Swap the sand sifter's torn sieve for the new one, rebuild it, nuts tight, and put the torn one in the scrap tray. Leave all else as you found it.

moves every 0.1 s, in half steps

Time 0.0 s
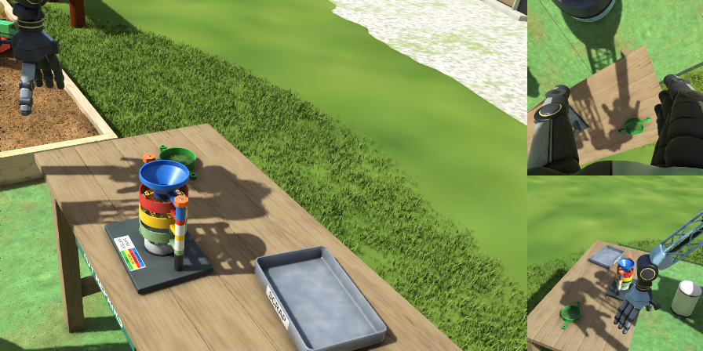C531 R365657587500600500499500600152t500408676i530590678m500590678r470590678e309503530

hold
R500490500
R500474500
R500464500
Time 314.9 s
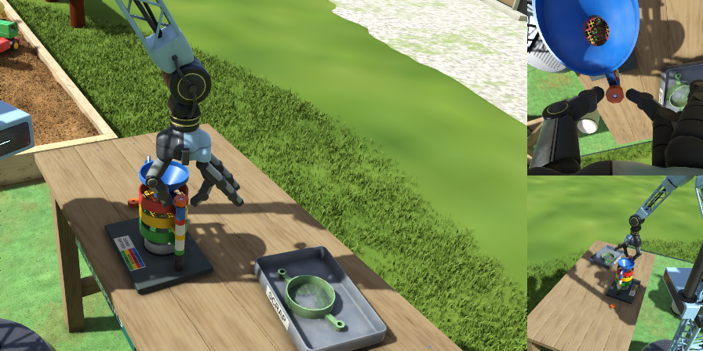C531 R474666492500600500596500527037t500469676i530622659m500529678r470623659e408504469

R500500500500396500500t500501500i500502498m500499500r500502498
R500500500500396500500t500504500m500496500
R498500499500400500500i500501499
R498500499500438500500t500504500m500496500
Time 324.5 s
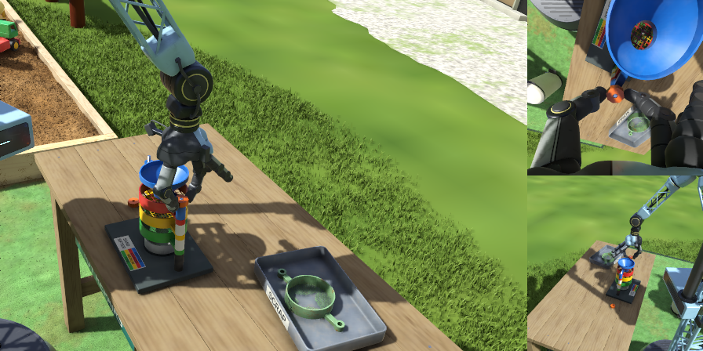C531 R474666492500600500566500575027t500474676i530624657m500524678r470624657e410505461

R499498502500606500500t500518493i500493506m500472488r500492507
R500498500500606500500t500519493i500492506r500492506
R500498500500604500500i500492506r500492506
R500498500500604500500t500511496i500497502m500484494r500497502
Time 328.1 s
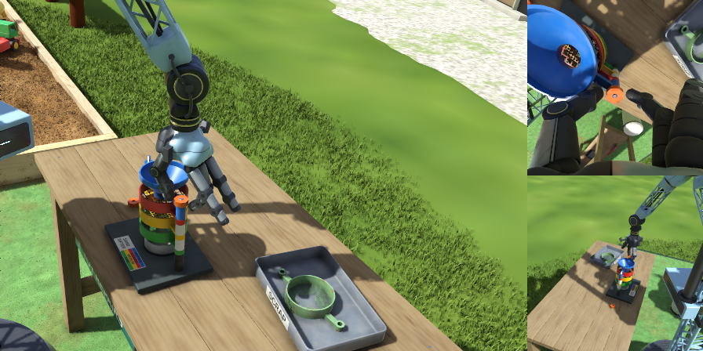C531 R474666493500600500591500459039t500468676i530619662m500529678r470622659e407503478

R498502499500406500500
R500502497500396500500i500503497
R500500500500396500500
R500498500500396500500i500502498
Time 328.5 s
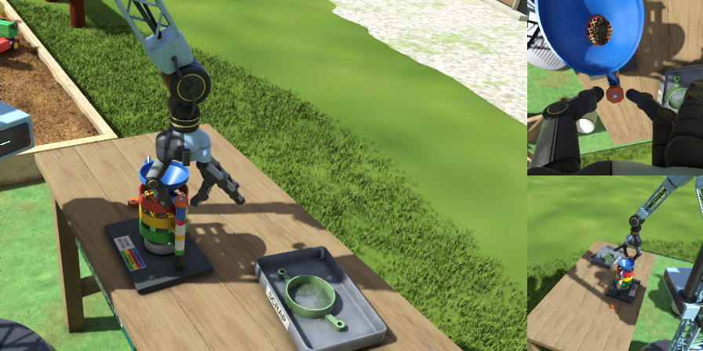C531 R474666492500600500595500531038t500468676i530622660m500529678r470624657e408504468

R500498500499396502500t500503500m500498500
R501500498499396502500t500505500m500495500e510512445
R500502500500404500500t500505500m500495500
Rt500505500m500495500
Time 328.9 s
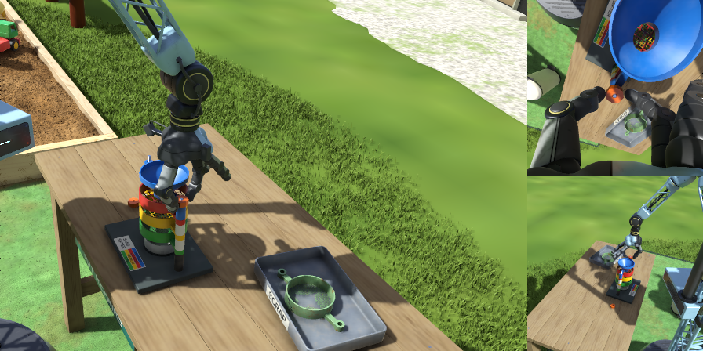C531 R474666492500600500547500588031t500472676i530622660m500526678r470624657e410506458

R498500499500504500500t500503499m500496499
R499500502500554500500t500510496i500500499m500484494r500495504
R500500500500588500500t500517494i500496503m500473489r500493506
R500498500500604500500t500518493i500493506m500472488r500493506
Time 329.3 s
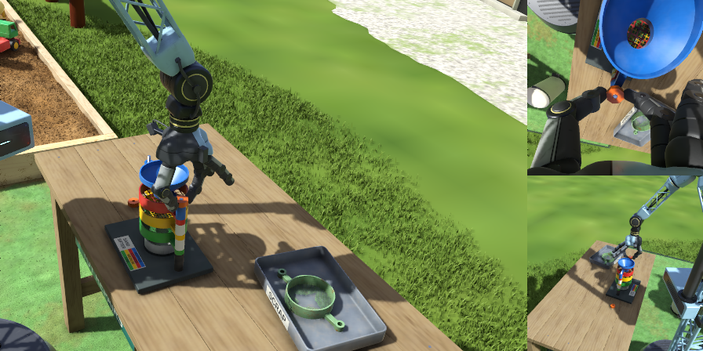C531 R474666492500600500571500570025t500475675i530618663m500523677r470621660e410505462

R500496500501606498500t500520492i500493505m500469486r500492506
R500496500501606498500i500495503m500470487r500492506
R500496500500606500500t500517494i500496502m500474489
R500496500500604500500t500508498i500501500m500488496r500500501
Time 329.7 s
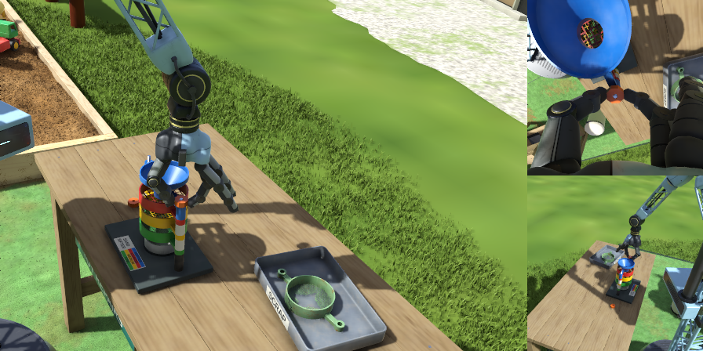C531 R474666492500600500600500498024t500475675i530610668m500522677r470612667e408504472

R500496500500604500500t500499500i500504498m500499500r500505496
R500496500500572500500m500501500r500505496
R500498500498520499500t500499500
R500500500498464499500m500500499
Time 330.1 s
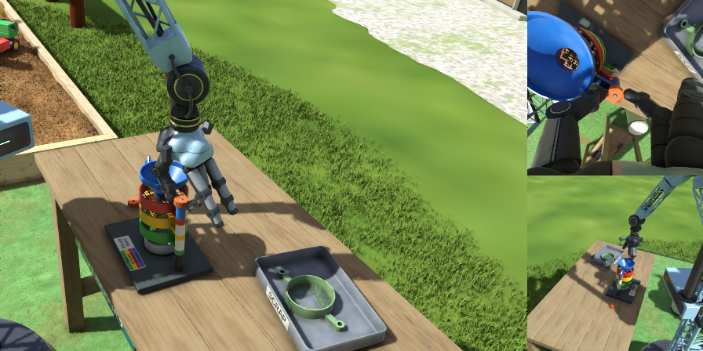C531 R474666492500600500587500450028t500473676i530613667m500524678r470617663e407503478

R500500500500422500500t500499499m500501499
R498500499500402500500t500497499m500504499
R498500499500398500500t500496499m500504500
R498500499499398502500m500502500
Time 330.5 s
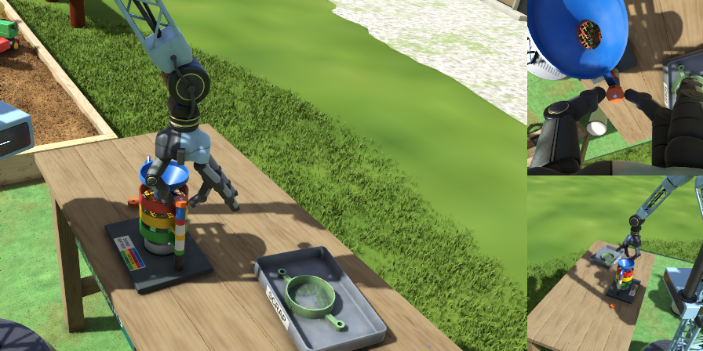C531 R474666492501600500599499514033t500471675i530612667m500527677r470617663e408503471

R501500498499398502500i500505496m500501501r500503498
R501500498502398501500t500501501i500512490m500499501r500508494
R498500499502398501500t500505501i500512490m500497501
R500500500500410500500t500509501m500496500
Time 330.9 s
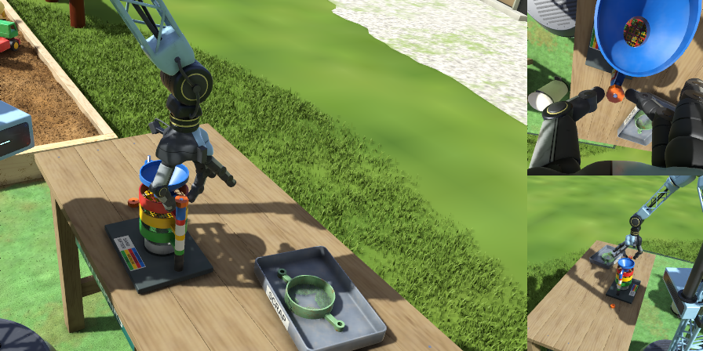C531 R474666492500600500561500579034t500470675i530619662m500527678r470623658e410506460

R500500500500448500500t500504500m500495500
R499500502500484500500t500504500m500495500
Rt500501500m500498500
Rt500512496i500499500m500483494r500497502
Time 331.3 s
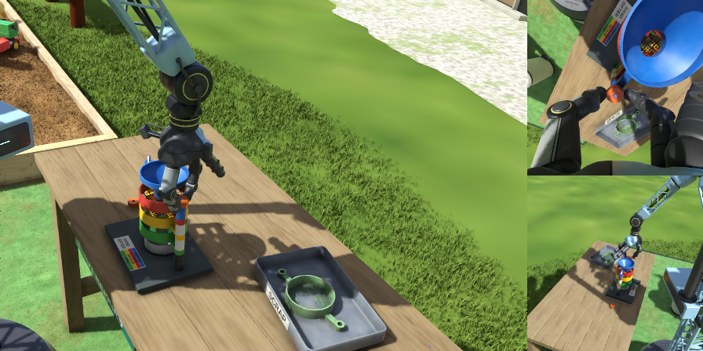C531 R474666492500600500541500591027t500474676i530623659m500524678r470625657e410506457

Rt500521491i500496504m500470486r500494506
R500500500500510500500t500526488i500492506m500463481r500493506
R500498500500538500500t500525489i500492506m500464482r500492506
R500498500500564500500t500526489i500492506m500463482r500492506
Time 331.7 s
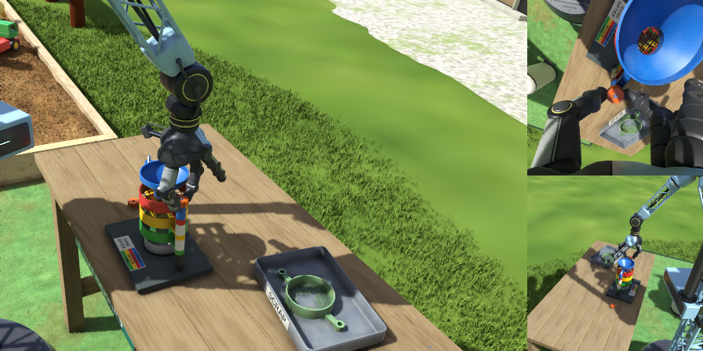C531 R474666492500600500552500586023t500476675i530615665m500522677r470618663e410506459

R500498500500574500500i500492505r500492506
R500498500500574500500i500492505r500492505
R500498500500574500500i500493504r500492505
R500498500500574500500i500492504r500492505
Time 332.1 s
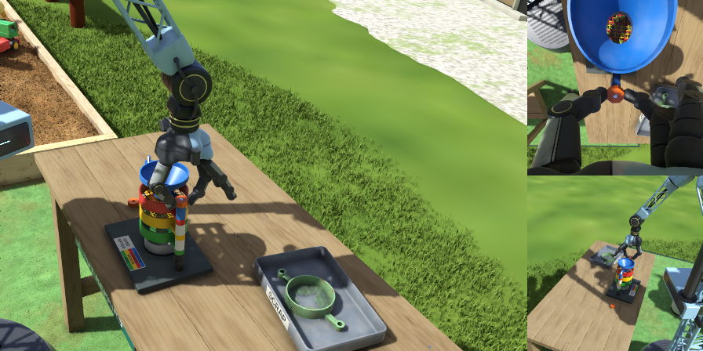C531 R474666492500600500589500546023t500476675i530606671m500522677r470608670e409504466

R500498500500574500500i500493504r500492505
R500498500500574500500i500493503r500492504
R500498500498576499500i500494503m500462481
R500496500498566499500
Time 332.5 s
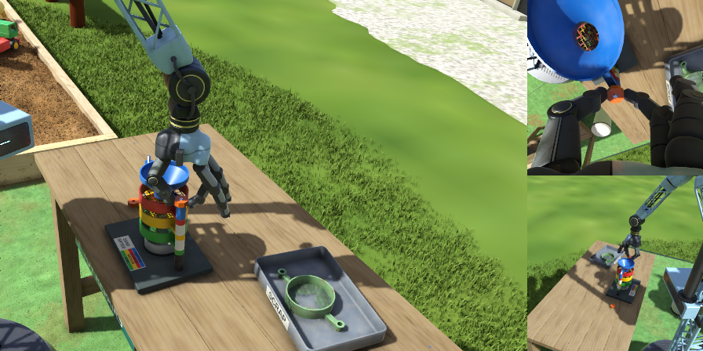C531 R474666492500600500600500491023t500476675i530598675m500522677r470598675e408503474

R500496500500538500500i500497501r500496502
hold
hold
hold
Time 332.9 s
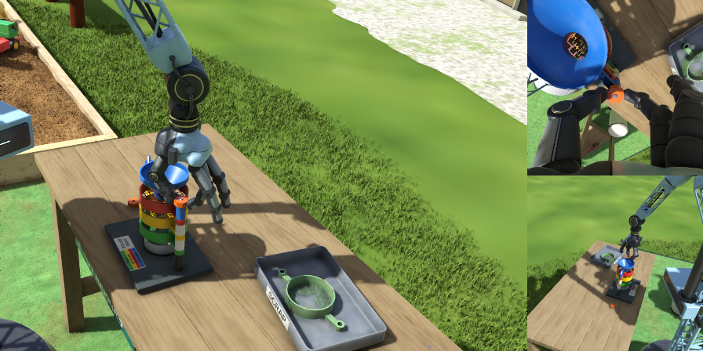C531 R474666492500600500597500475023t500476675i530594676m500522677r470595677e408503476

hold
hold
R500498500500534500500
R500498500500562500500
R502496501500546500500
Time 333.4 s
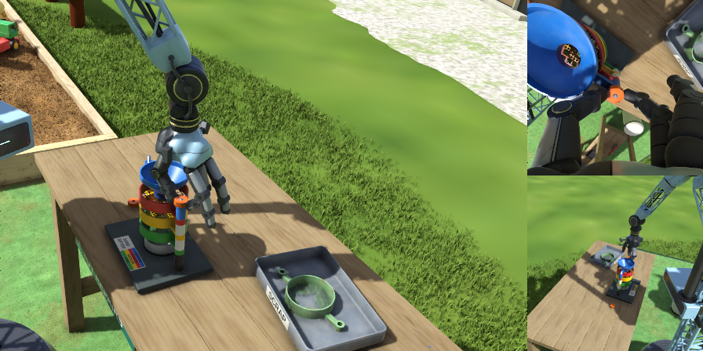C531 R474666492500600500587500451023t500476675i530594676m500523677r470594677e407503478

R500496500500518500500
hold
hold
hold
hold
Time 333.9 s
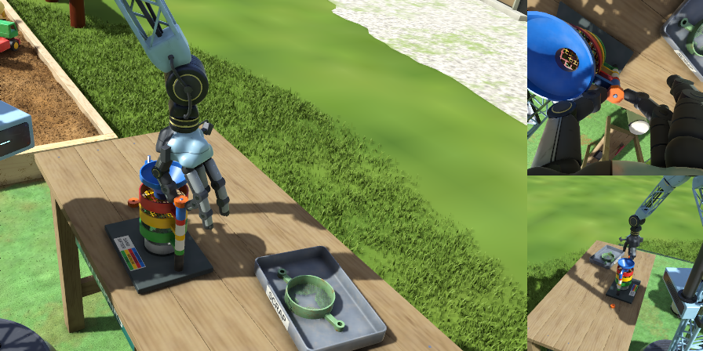C531 R474666492500600500586500448023t500476675i530594676m500522677r470594677e407503479

hold
Rt500513495m500480492
Rt500499500m500499500
Rm500501500
R500498500
Rt500500499
R500500500500494500500m500500499
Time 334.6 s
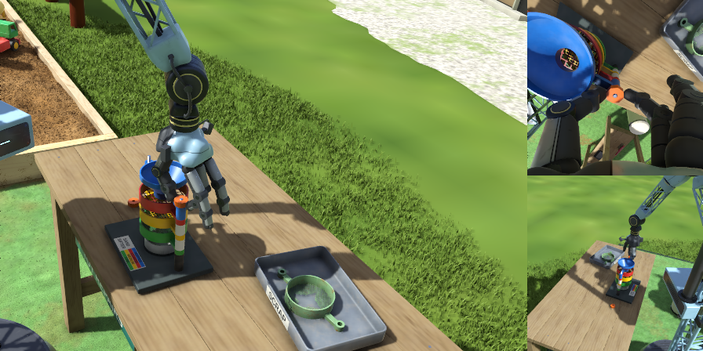C531 R474666492500600500585500448028t500473675i530594676m500525678r470594677e407503479

R500500500500464500500t500496500m500504500
R500500500500432500500t500496500
R498500499500418500500
R498500499500414500500t500500501i500530481m500499501r500530480e506504454
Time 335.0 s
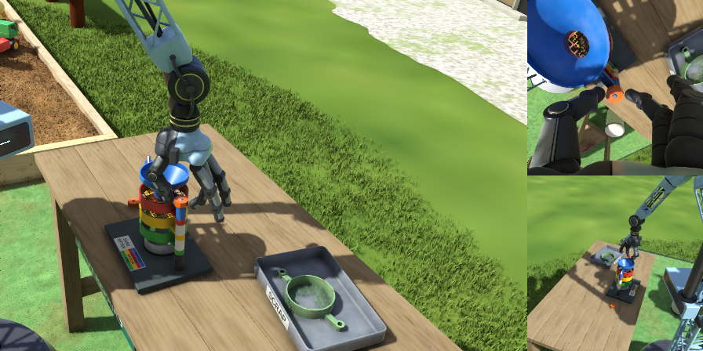C531 R474666492500600500599500487034t500470675i530594676m500528678r470594677e408503474

R500500500500414500500t500504501m500496501
R501500498500420500500
R500498500500450500500t500505500m500494500
R500498500500482500500t500505500m500495500
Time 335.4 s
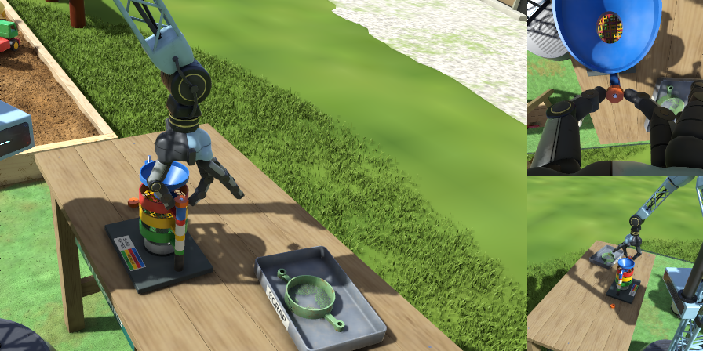C531 R474666492501600500591499541028t500473676i530624658m500524679r470623658e409504466

R500500500t500507498i500499501m500488496r500499501
Rt500516494i500494505m500475489r500496504
Rt500522491i500493506m500467484r500492506
R498500499500506500500t500519492i500492506m500471487r500492506
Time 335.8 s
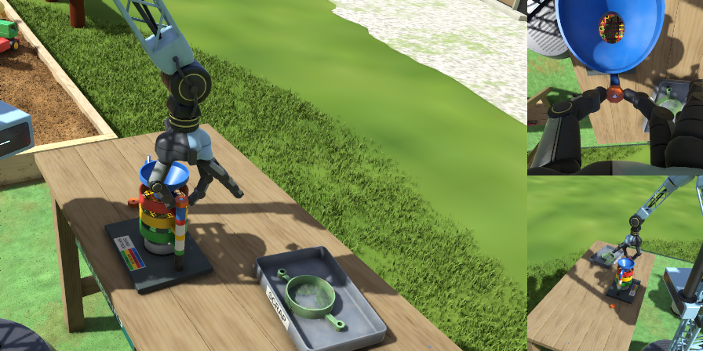C531 R474666492501600500591499542023t500475676i530620661m500522678r470621660e409504466

R498498499500530500500t500520492i500492506r500492506
R500498500500558500500t500519493i500492506r500492505
R500498500500572500500i500492505r500492505
R500498500500570500500i500492505r500492505
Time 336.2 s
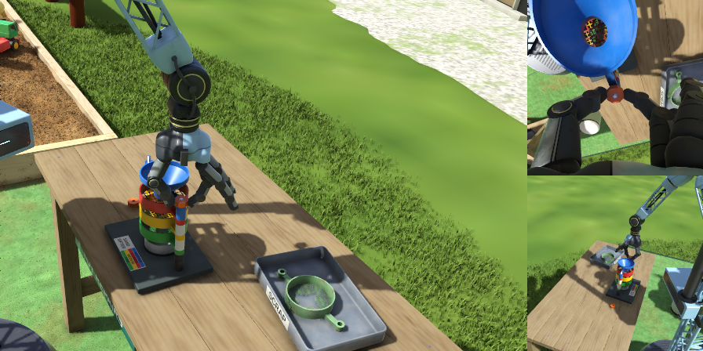C531 R474666492500600500600500508024t500475676i530611668m500522678r470610667e408504471

R500498500500544500500i500492505m500470487r500492505
R500498500500518500500i500492505r500493504
Ri500492505r500493504
Ri500495503r500493504
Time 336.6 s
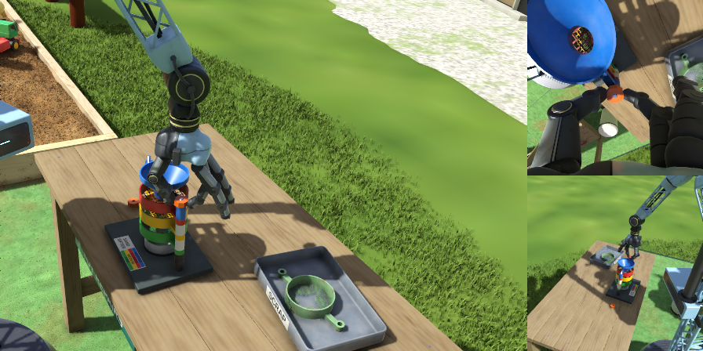C531 R474666492500600500599500489024t500475676i530601674m500522678r470602672e408503473

hold
Rm500471488r500494503
hold
hold
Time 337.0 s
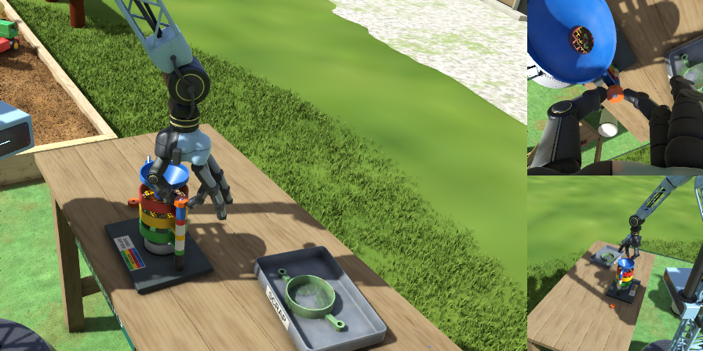C531 R474666492500600500599500489024t500475676i530599675m500522678r470595676e408503473

R500498500500498500500t500510497m500485495r500501500
R500498500500492500500t500499500m500499500r500502499
R500498500500494500500m500501500
hold
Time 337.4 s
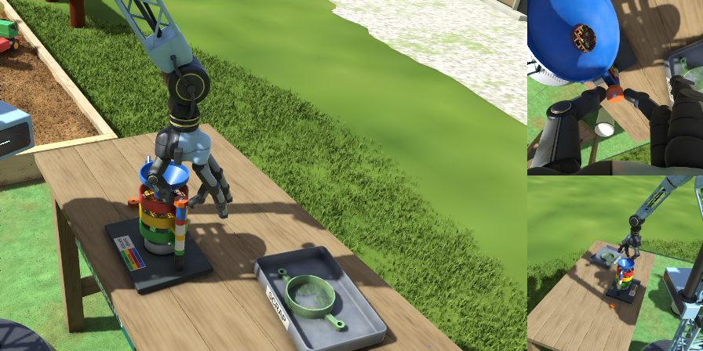C531 R474666492501600500600499494028t500473676i530599675m500524679r470596675e408503473

Rt500500499
Rt500499500m500501500
Rt500495500i500502499m500505500r500502499
Rt500493500i500513492m500508499r500514493
Ri500519487m500506499r500520488
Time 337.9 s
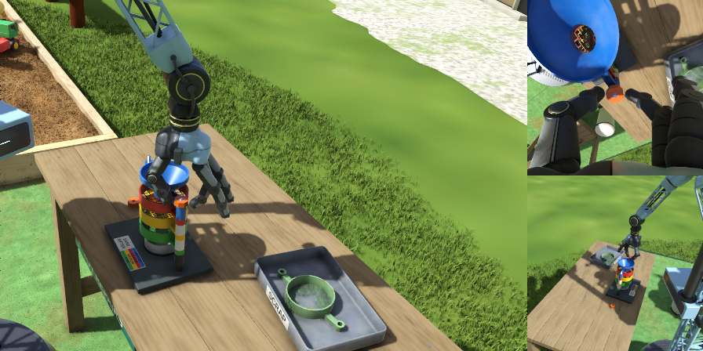C531 R474666492501600500600499493038t500468676i530605672m500529678r470604672e408503473

Rt500497500i500518487m500503500r500519488
R500498500i500514490r500515489
R500480500t500501500i500509493r500510492
R497458500m500499500
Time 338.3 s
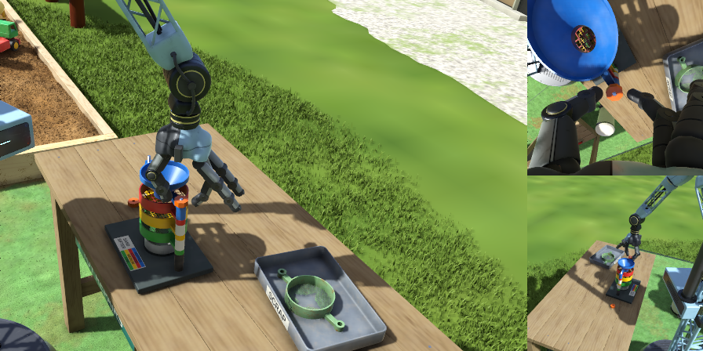C531 R475663492501600500600499493041t500467676i530622659m500531678r470622659e407502473

R491448508500494500500i500503498r500504497
R487452520500488500500
R481468534499478502500
R474486543499468502500
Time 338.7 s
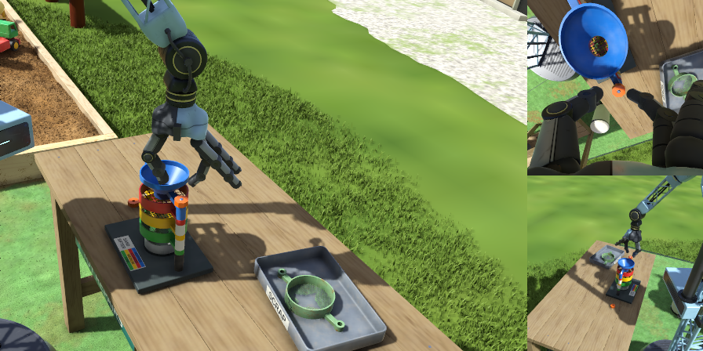C531 R471654498501600500600499506040t500467676i530623658m500531678r470625657e399498473

R468498551500462500500
R467500553502462501500i500502498
R467500555502462501500
R468502554500462500500
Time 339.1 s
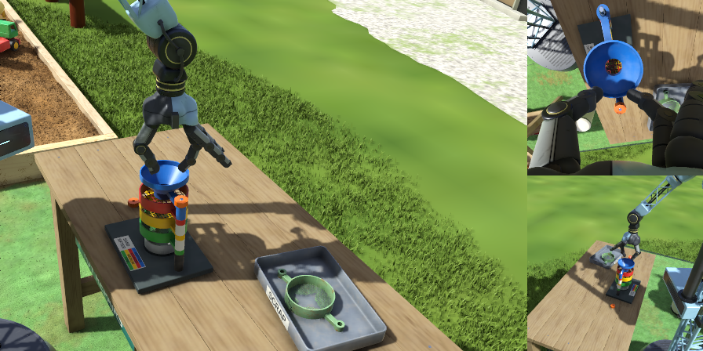C531 R464654509501600500594499534040t500467676i530623659m500531678r470625657e397496475

R465502554500464500500
R465500554500464500500
R468500554500462500500
R468502554500462503500
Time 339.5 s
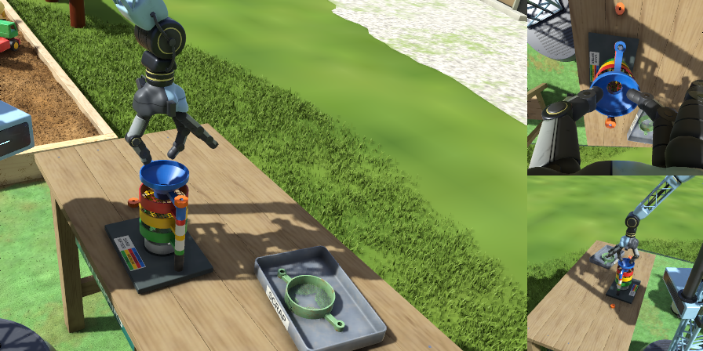C531 R457654521501600500581499559040t500467676i530623659m500531678r470625657e396496479

R467502553500464503500
R467500553500464500500
R467500555500462500500
R468500554502462501500
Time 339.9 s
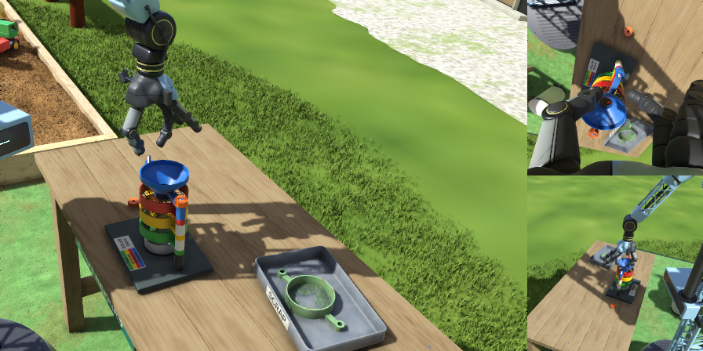C531 R450655531500600499564500577040t500467676i530623659m500531678r470625657e396496482

R469504552502462501500
R469506549500464500500
R470508548500464500500
R473512545502462501500
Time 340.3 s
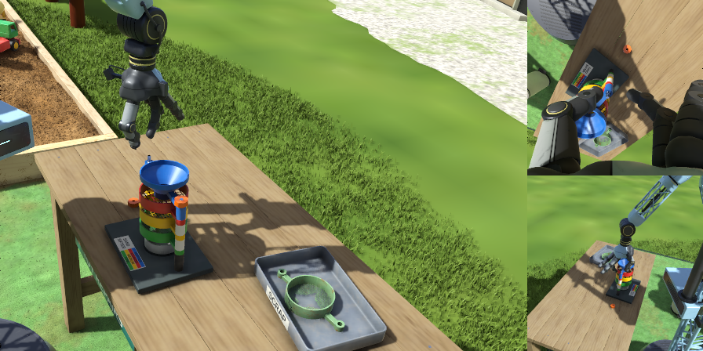C531 R443656543500600500537500593040t500467676i530623659m500531678r470625657e397497485

R476516540502462501500
R477520536500464500500
R479524534500464500500
R480530532500468500500
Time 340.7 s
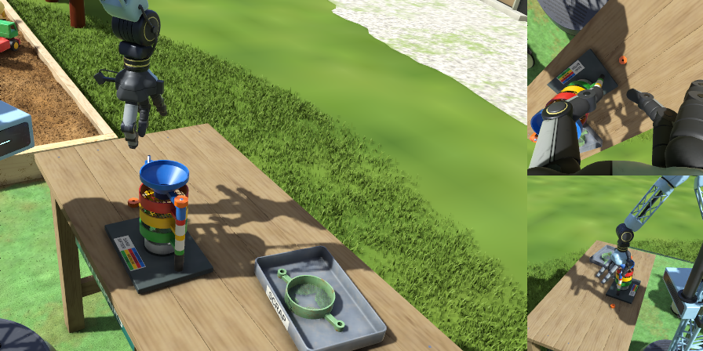C531 R438661551500600500510500600040t500467676i530623659m500531678r470625657e402500488

R481544531500480500500
R480562532
R483584528
R490600520
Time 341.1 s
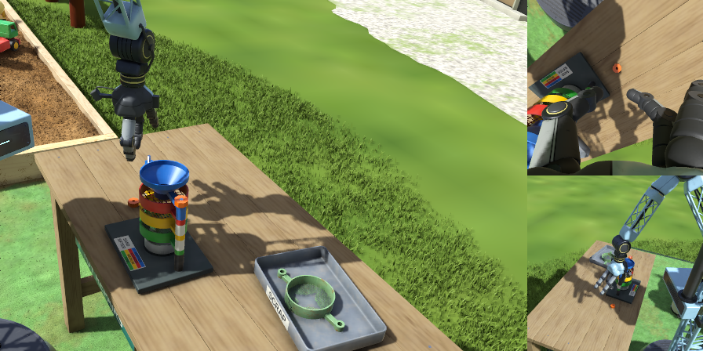C531 R434676557500600499504501600040t500467676i530623659m500531678r470625657e410508498

R495608509
R499610502
R498608499
R500602497
